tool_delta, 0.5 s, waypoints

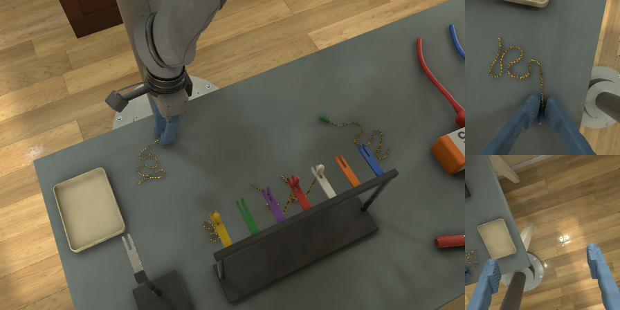R -430 445 185, 0 100 0, -96 0 -28, 124. L -140 717 417, -15 99 -8, -44 0 90, 9. Camera 732, 0 89 46, 100 0 0

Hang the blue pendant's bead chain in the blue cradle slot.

R500500500 L478502497499500500514
